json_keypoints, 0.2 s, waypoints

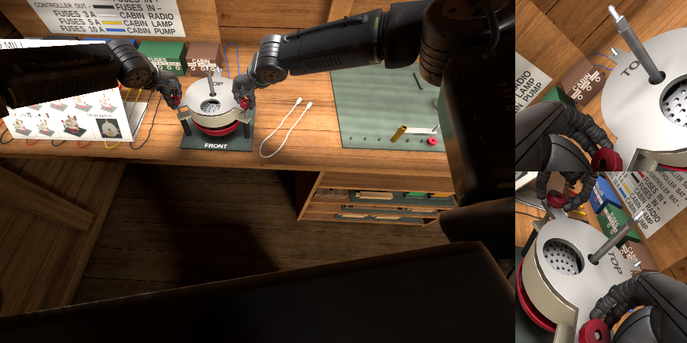R 610 -48 986, -1 -1 -100, 86 50 -2, 29, tips 11 18 104, 21 61 106, 5 59 105, -8 34 50, -18 33 45. L 650 152 986, -2 1 -100, -97 24 2, 28, tips 15 -18 104, 20 -58 105, 5 -59 105, -8 -33 50, -18 -33 45. Base. Camera 121 -10 1444, 49 -7 -87, -15 -99 0
{"right": {"points": [611.2, -47.0, 1105.7, 588.4, -60.6, 986.1, 631.1, -35.9, 985.3], "thumb": [10.6, 18.3, 103.8], "index": [21.1, 61.1, 105.7], "middle": [4.7, 59.1, 104.6], "ring": [-8.1, 33.8, 50.3], "little": [-18.1, 32.6, 45.3]}, "left": {"points": [652.5, 150.9, 1105.6, 626.8, 158.1, 986.1, 673.8, 146.2, 985.1], "thumb": [15.0, -17.6, 104.5], "index": [20.5, -58.3, 105.2], "middle": [4.8, -59.1, 105.3], "ring": [-8.0, -33.3, 50.3], "little": [-18.0, -32.7, 45.1]}, "base": [0.0, 0.0, 0.000]}

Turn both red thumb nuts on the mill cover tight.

{"right": {"points": [612.2, -47.4, 1107.0, 598.7, -67.3, 986.9, 625.7, -26.8, 987.0], "thumb": [11.3, 18.9, 104.1], "index": [21.1, 61.2, 105.7], "middle": [4.8, 59.3, 104.5], "ring": [-8.1, 33.8, 51.4], "little": [-17.6, 32.6, 46.2]}, "left": {"points": [653.6, 151.4, 1107.2, 630.2, 144.8, 987.3, 676.1, 158.6, 987.1], "thumb": [14.9, -17.8, 104.5], "index": [20.7, -56.8, 105.5], "middle": [4.8, -58.1, 105.3], "ring": [-8.2, -33.5, 49.8], "little": [-17.5, -33.2, 44.6]}, "base": [-0.3, -0.1, 0.000]}
